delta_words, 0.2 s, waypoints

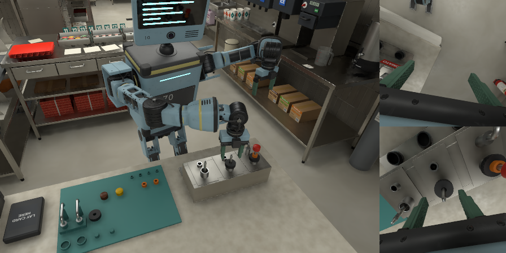R 186 720 761, 0 100 0, 99 0 11, 62. L 385 610 1130, 0 100 0, 84 0 54, 110. Base. Camera 906, 1 60 80, 100 -2 0

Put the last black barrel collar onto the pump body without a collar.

R left 21 up 46 near 6 ccw 8 L right 0 B500500500
